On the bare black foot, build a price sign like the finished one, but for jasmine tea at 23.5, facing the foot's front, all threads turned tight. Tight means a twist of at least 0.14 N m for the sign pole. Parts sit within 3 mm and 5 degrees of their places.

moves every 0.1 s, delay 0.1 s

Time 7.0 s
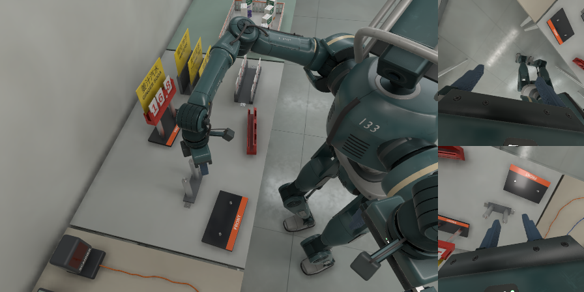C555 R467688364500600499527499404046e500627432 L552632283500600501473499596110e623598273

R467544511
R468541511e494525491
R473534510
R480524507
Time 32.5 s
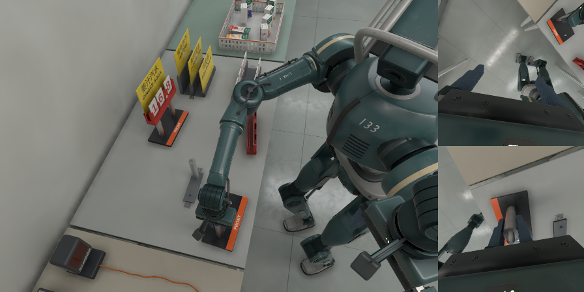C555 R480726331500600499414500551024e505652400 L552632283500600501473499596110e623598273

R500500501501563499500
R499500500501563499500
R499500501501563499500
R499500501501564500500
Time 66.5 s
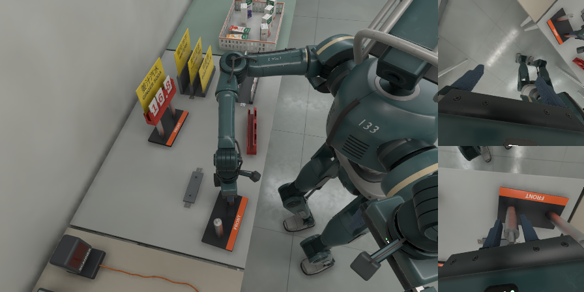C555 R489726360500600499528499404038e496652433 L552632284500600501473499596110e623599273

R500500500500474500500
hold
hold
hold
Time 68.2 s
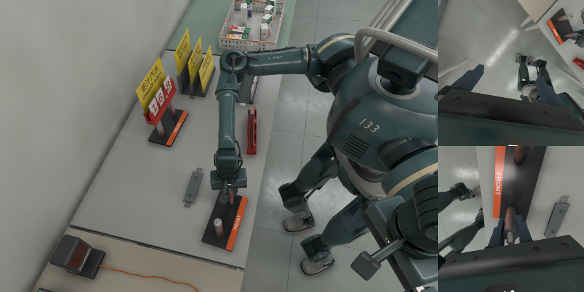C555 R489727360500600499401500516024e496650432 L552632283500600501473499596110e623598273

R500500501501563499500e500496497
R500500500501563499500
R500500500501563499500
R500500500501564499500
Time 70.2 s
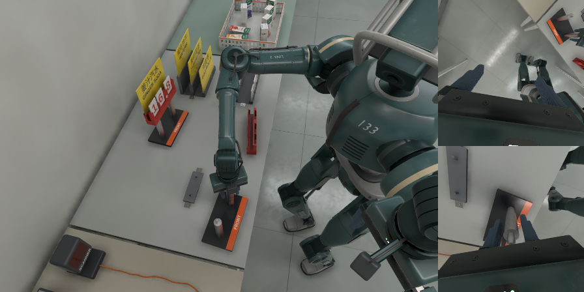C555 R489727360500600499596500529038e497646430 L552632283500600501473499596110e623599274

R500500500499452500500
R500500500499439500500
R500500500499437500500e500501501
R500500500500437500500
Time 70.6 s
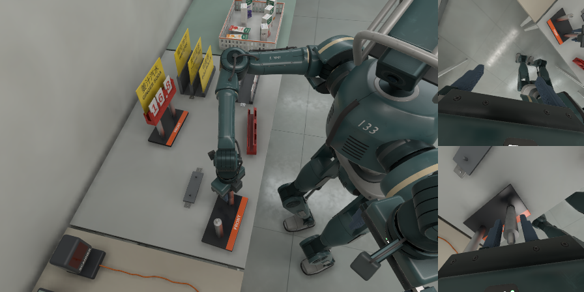C555 R489727360501600499548500588038e496647431 L552632283500600501473499596110e623600274

R500500500500437500500
R500500500499437500500
R500500500499437500500
R500500500499437500500
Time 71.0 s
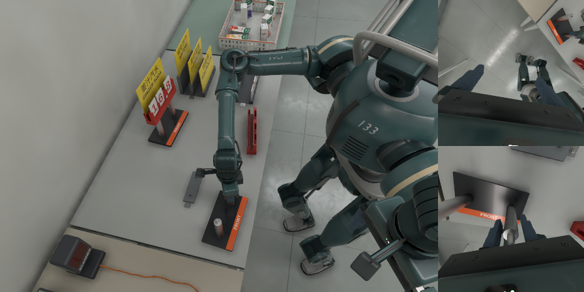C555 R489727360501600499462501593038e496649431 L552632283500600501473499596110e623600274

R500500500499437500500
R500500500499437500500e500499502
R500500500499437500500
R500500500500437500500
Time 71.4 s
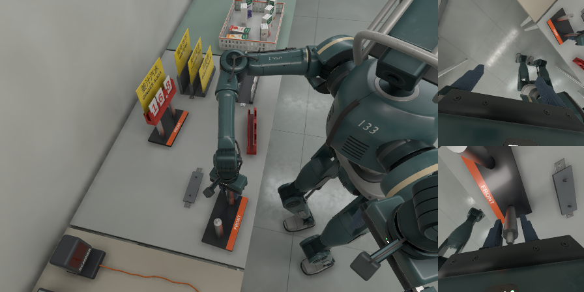C555 R489726360501600499404501528038e496649432 L552632283500600501473499596110e623599273

R500501500500437500500
R500500500499437500500
R500500500499437500500
R500500500499437500500
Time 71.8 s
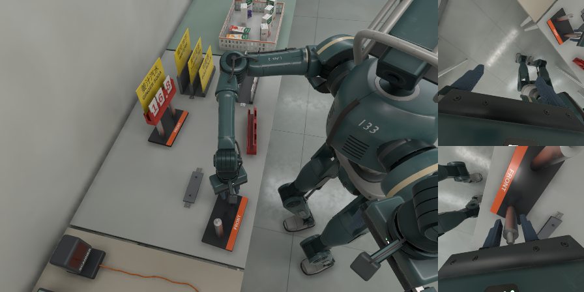C555 R489727360501600499418500443038e496651432 L552632283500600501473499596110e623599273

R500500500499436500500
R500500500500437500500e500500499
R500500500500437500500
R500500500499437500500
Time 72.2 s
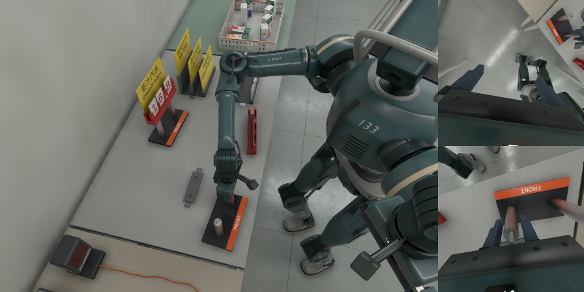C555 R489727360500600500495500400038e496652432 L552632283500600501473499596110e623599273

R500501500499441500479
R500500500500462500500
R500499500500485500500
hold
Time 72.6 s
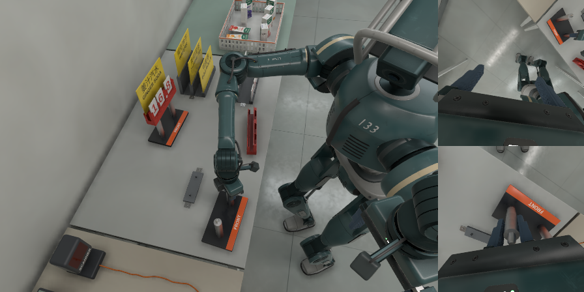C555 R489727360501600499549499413024e496653432 L552632283500600501473499596110e623599273

R500500500500500500500
hold
R500500500500504500500
R500500500500525500500
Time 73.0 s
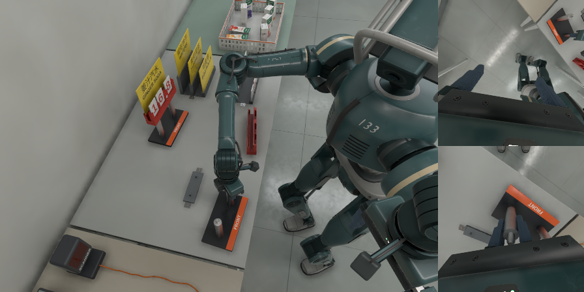C555 R489727360501600499547499412024e496653432 L552632283500600501473499596110e623599273

R500500500500548500500e500496500 Le500501500
R500500500501560500500
R500500500501562500500
R500500501501563500500
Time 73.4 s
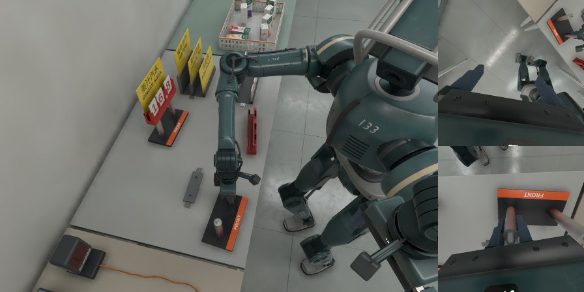C555 R489727359501600499474499404024e496652432 L552632283500600501473499596110e623599273

R500500501501564500500
R500500501501563500500
R500500501501563500500e500496497
R500500501501564499500
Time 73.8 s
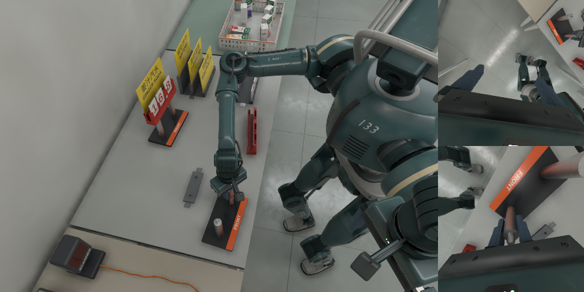C555 R489727359500600498408499461024e496651432 L552632283500600501473499596110e623599273

R500500501501564499500
R500500501501563499500
R500500501501562499500e500496496
R500500501501563499500
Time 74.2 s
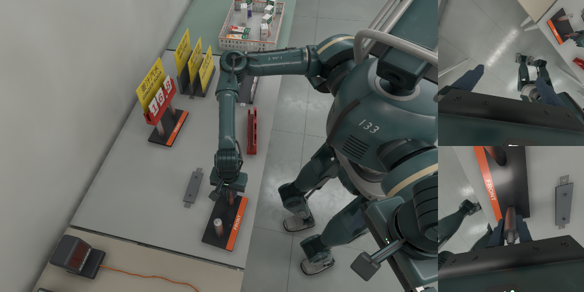C555 R489727359499600498412500547024e496650432 L552632283500600501473499596110e623599273

R500500501501564499500
R500500501501563498500
R500500501501563498500
R500500501501563499500e501494498
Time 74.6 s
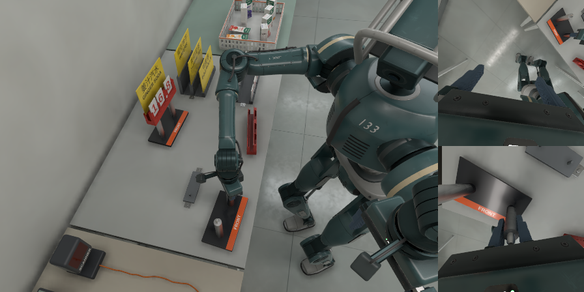C555 R489727360500600499483501599024e496649431 L552632283500600501473499596110e623599273

R500500500501563499500
R500500500501563499500
R500500501501564499500
R500500501501563499500
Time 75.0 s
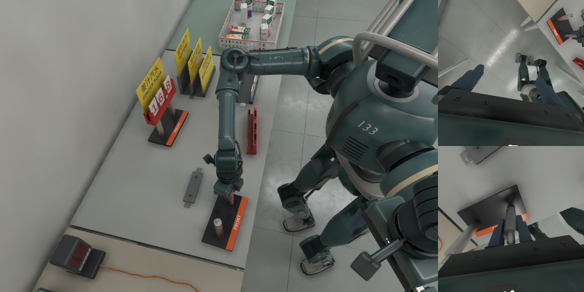C555 R489727360500600499566501575024e496647431 L552632284500600501473499596110e623600274

R500500501501560499500
R500500500501539500500
hold
R500500500501503499500
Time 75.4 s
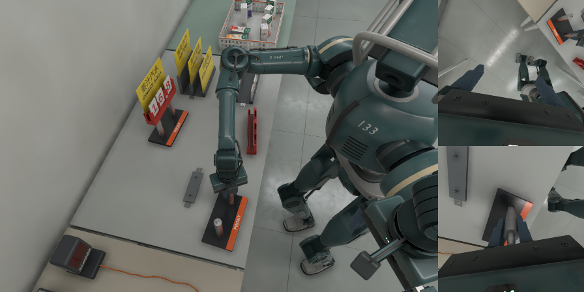C555 R489727360500600499596500529024e497646430 L552632284500600501473499596110e623600274

R500500500500501499500
hold
R500500499500501499522
hold
R501500500
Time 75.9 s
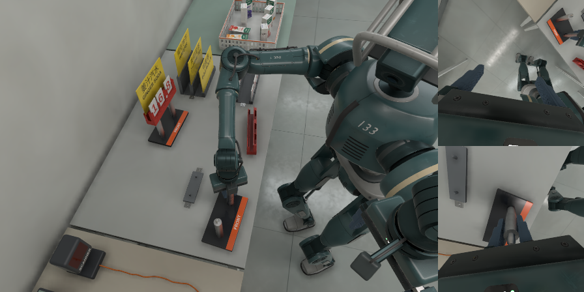C555 R489727360500600499596500528034e497646430 L552632283500600501473499596110e623600274

hold
R500497500500498500514
R500484500500488500500
R500468500500476500500
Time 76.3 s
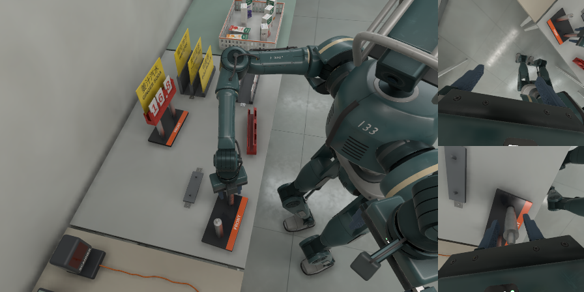C555 R489726360501600499595500530059e497645431 L552632283500600501473499596110e623600274

R500455502500464501500
R502454507500457501500
R507468522501452500500
R513488537501449500500
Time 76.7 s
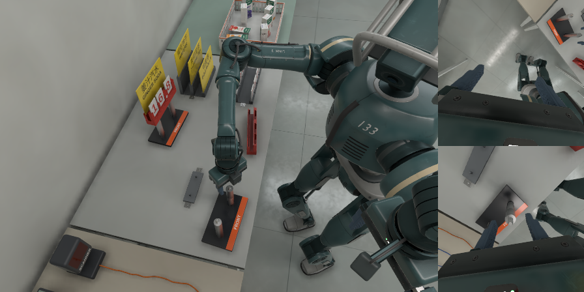C555 R490709362500600499567501574060e498638437 L552632283500600501473499596110e623600274

R516502548500447499500
R517507551500448499500
R518509552500448499500e513504551
R518509551500449500500
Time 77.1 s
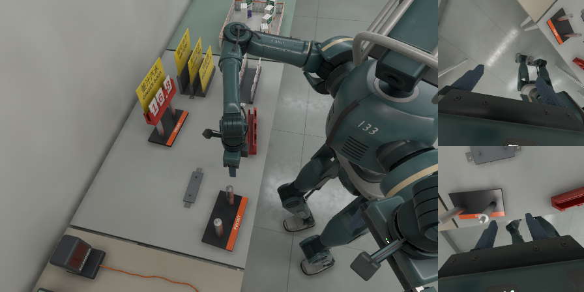C555 R496709381500600500500500600060e500639458 L552632284500600501473499596110e623600274

R518509552500448500500
R518509552501448499500
R517509551501448499500
R517509551500448499500
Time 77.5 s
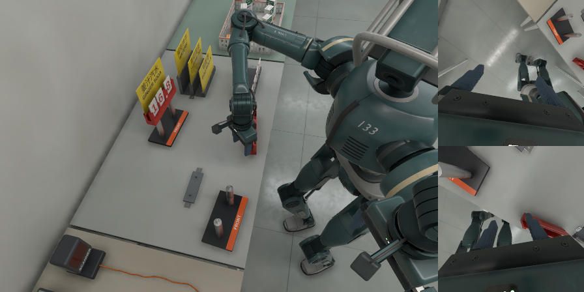C555 R502713403500600500432500573060e510644480 L552632283500600501473499596110e623600274

R518511551500452499500e540512547
R518513550500458500500e545512543
R516518548500470500500e547514538
R515523544500482500500
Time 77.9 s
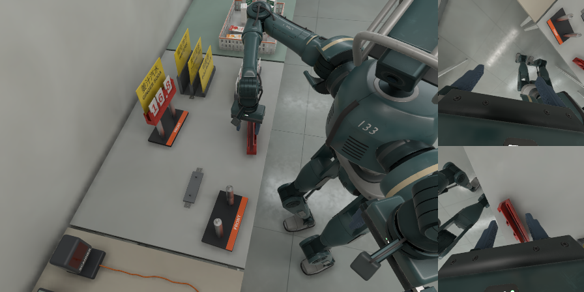C555 R509718424499600499402499518060e528649499 L552632283500600501473499596110e623600274

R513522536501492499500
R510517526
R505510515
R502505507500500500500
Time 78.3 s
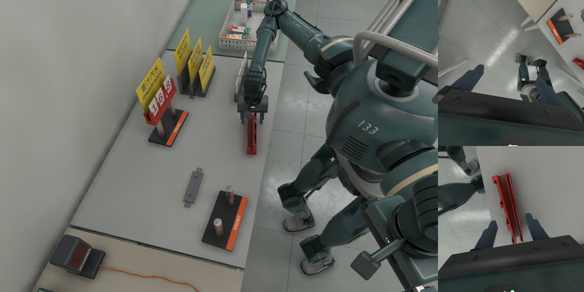C555 R513726438500600500400500507060e540654507 L552632283500600501473499596110e623600274

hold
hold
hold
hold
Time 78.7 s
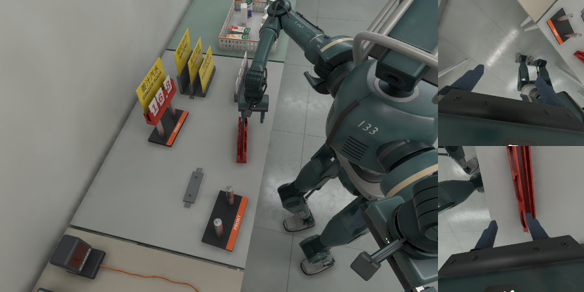C555 R513727439500600500400500507060e541654507 L552632283500600501473499596110e623600274

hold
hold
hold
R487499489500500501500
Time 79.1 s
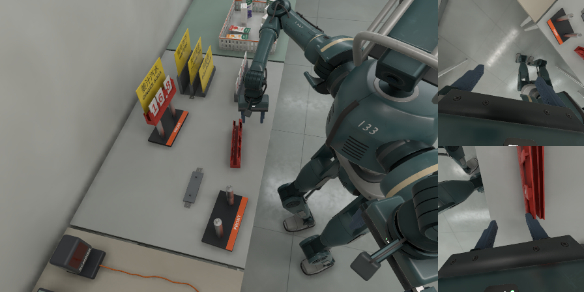C555 R513727439500600500400500507060e541654507 L552632283500600501473499596110e623600274

R475499479
R471499476
R476499480
R485499487500501501500
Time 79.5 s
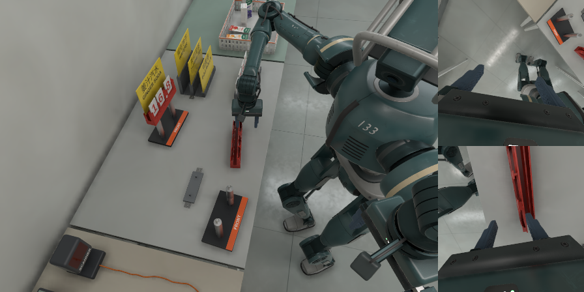C555 R504726431500600500400500507060e528651499 L552632283500600501473499596110e623600274

R493500494
hold
hold
hold
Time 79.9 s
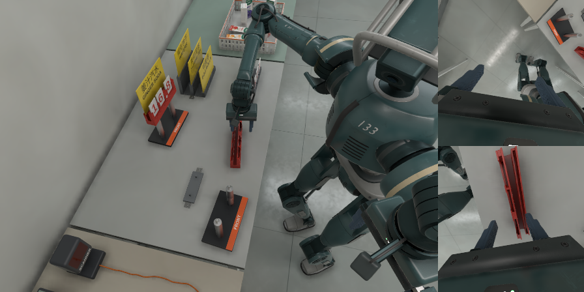C555 R501726429499600500400499508060e526651497 L552632283500600501473499596110e623600274

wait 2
R494500495
R488500490
R486500488
R489500490e488494490
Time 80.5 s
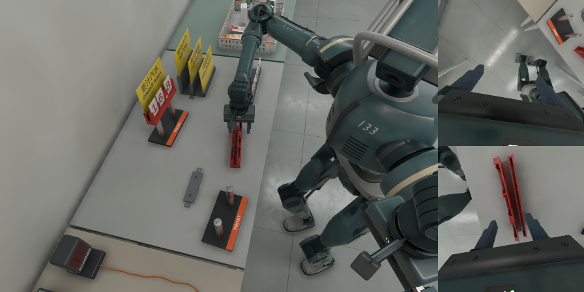C555 R498726425499600500400499508060e522651494 L552632283500600501473499596110e623600274

R494500494
R497500498
hold
hold
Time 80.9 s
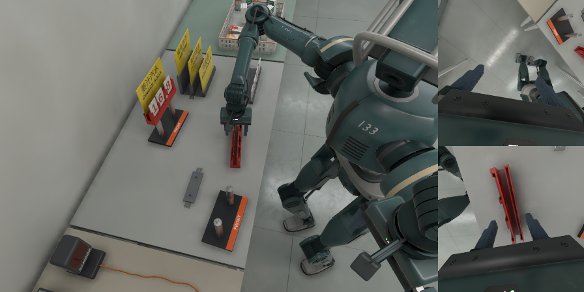C555 R496726424499600500400499508060e520649492 L552632283500600501473499596110e623600274

hold
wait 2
R500513499500500501500
R500526499500500502500
R500537500
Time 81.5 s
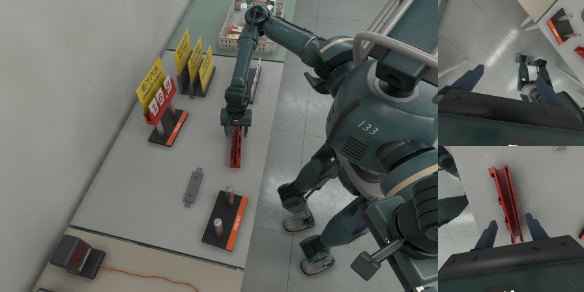C555 R496731424498600500400498508060e519651491 L552632283500600501473499596110e623600274

R499540500
R499537500
R499530500
R500518500
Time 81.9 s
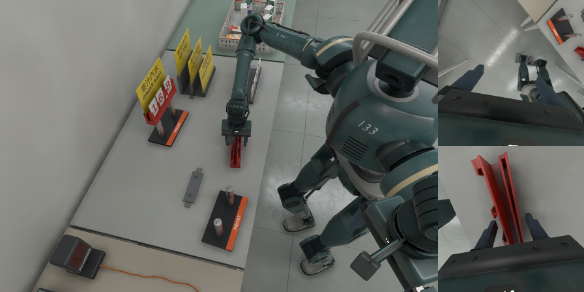C555 R496746424497600500400497508060e516657488 L552632283500600501473499596110e623600274

hold
hold
R500499500500500500460
R500500500500500500460
